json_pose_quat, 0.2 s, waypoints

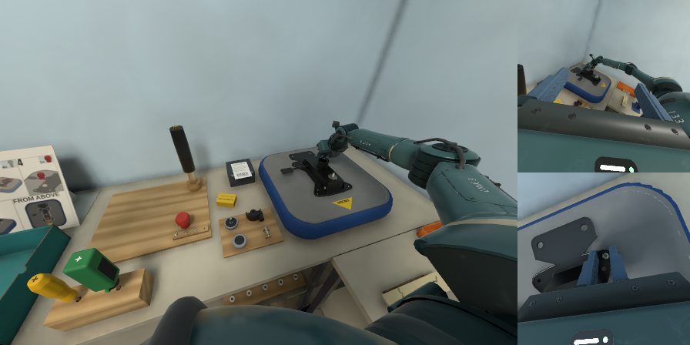R 645 -553 121, 56 -13 -82, -21 -98 1, 20. L 377 207 531, 25 -97 -7, -96 -25 15, 110. Base. Head -21 39. Camera 110 -30 569, 73 -27 -63, -35 -94 0
{"right": {"position": [0.645, -0.553, 0.121], "rotation": [0.039, 0.948, -0.098, 0.302], "gripper": 0.020}, "left": {"position": [0.377, 0.207, 0.531], "rotation": [0.459, 0.610, -0.403, 0.504], "gripper": 0.110}, "base": [0.000, 0.000, 0.000], "head": [-0.361, 0.680]}

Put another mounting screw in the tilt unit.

{"right": {"position": [0.639, -0.534, 0.153], "rotation": [0.036, 0.948, -0.093, 0.301]}, "head": [-0.360, 0.677]}
